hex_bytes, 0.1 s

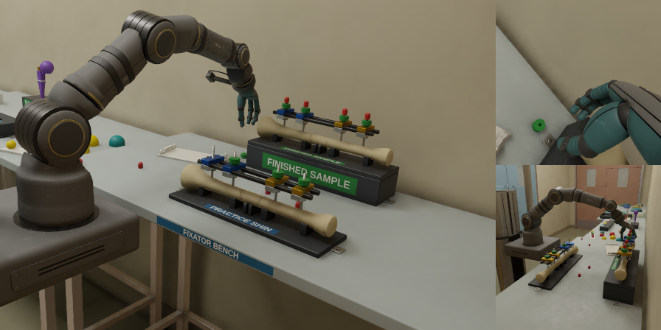R 19 307 1346, 0 100 -1, 53 1 85, 34, tips 12 16 105, 20 62 106, 5 62 105. Base. Camera 423, 2 31 95, 100 -7 0

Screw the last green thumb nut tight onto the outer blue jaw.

81B83C8F67F58017AC965800800800800800800800800800800800800
